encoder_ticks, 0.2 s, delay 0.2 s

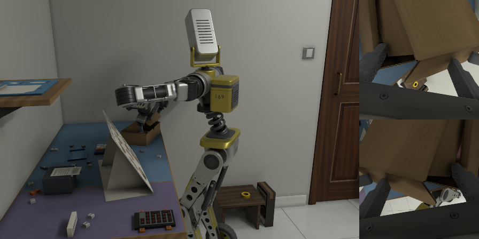R joints 74 60 -90 122 88 -41 44, 389 -84 127, 17 66 -73, 30 -74 -60, 93. L joints 93 56 -115 133 53 -33 95, 368 67 126, 32 -60 -73, -11 -79 60, 93. Torso joints 415. Base. Camera -524 1630 685, 38 -88 -29, -92 -40 -1
2888,2727,1022,3441,3049,1585,2545,93,3109,2680,734,3565,2651,1675,3123,93,415,0,0,2048

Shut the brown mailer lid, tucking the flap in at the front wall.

2890,2725,1019,3446,3033,1583,2560,92,3108,2678,736,3567,2644,1669,3129,92,415,0,0,2048
